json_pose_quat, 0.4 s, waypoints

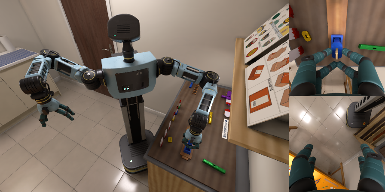R 224 -431 1196, 0 0 -100, 0 100 0, 112, tips 19 -66 131, 19 66 131, -19 66 131, -19 -66 131. L 465 237 984, 0 -1 -100, 71 71 0, 20, tips 19 18 130, 19 -18 130, -19 -5 127, -19 7 127. Base. Camera 776 -111 1725, -73 19 -66, 29 96 -3
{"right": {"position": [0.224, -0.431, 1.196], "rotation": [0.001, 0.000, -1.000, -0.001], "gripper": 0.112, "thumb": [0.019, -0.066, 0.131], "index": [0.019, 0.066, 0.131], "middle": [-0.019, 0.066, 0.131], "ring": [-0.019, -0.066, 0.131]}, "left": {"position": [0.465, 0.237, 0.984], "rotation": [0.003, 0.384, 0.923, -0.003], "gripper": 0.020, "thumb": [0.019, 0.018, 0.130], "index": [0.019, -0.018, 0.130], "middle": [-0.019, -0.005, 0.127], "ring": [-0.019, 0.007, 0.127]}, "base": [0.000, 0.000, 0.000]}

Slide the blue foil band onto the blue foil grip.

{"right": {"rotation": [0.000, 0.000, -1.000, -0.001]}, "left": {"position": [0.465, 0.237, 0.975], "gripper": 0.006, "thumb": [0.019, 0.007, 0.126], "index": [0.019, 0.000, 0.124], "middle": [-0.019, 0.000, 0.124], "ring": [-0.019, 0.001, 0.124]}}
